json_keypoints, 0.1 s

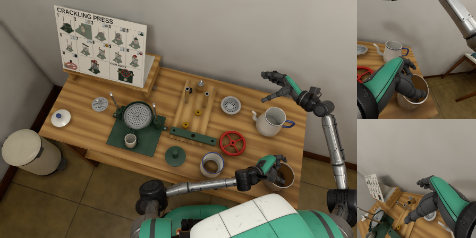R 589 -218 324, 16 89 -43, 98 -18 1, 96, tips 15 -12 123, 21 106 124, 4 106 125, -13 107 122, -28 104 102. L 289 -290 160, -27 -78 -57, -94 33 -1, 49, tips 15 -6 126, 15 -92 124, 5 -47 87, -10 -39 75, -21 -38 63. Base. Camera 92 147 1202, 39 -2 -92, -5 -100 0
{"right": {"points": [569.5, -324.3, 374.9, 531.9, -207.3, 323.3, 646.1, -227.8, 324.0], "thumb": [15.0, -12.1, 123.1], "index": [21.1, 105.7, 124.2], "middle": [4.0, 106.3, 125.3], "ring": [-12.5, 106.7, 121.6], "little": [-28.1, 104.4, 102.2]}, "left": {"points": [321.5, -196.0, 228.3, 257.1, -278.3, 160.1, 321.8, -300.8, 160.5], "thumb": [14.7, -5.8, 125.6], "index": [15.5, -91.7, 124.2], "middle": [5.4, -47.0, 86.9], "ring": [-9.8, -39.4, 75.2], "little": [-21.1, -37.5, 62.9]}, "base": [0.0, 0.0, 0.000]}

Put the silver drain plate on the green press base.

{"right": {"points": [569.4, -324.4, 375.0, 531.9, -207.4, 323.3, 646.1, -228.0, 324.1]}, "left": {"points": [321.9, -196.0, 228.3, 234.9, -270.3, 160.0, 344.4, -308.6, 160.6], "thumb": [13.7, 35.2, 107.6], "index": [21.5, -128.7, 108.2], "middle": [4.4, -127.0, 109.9], "ring": [-13.8, -121.3, 109.2], "little": [-29.1, -99.5, 101.9]}}
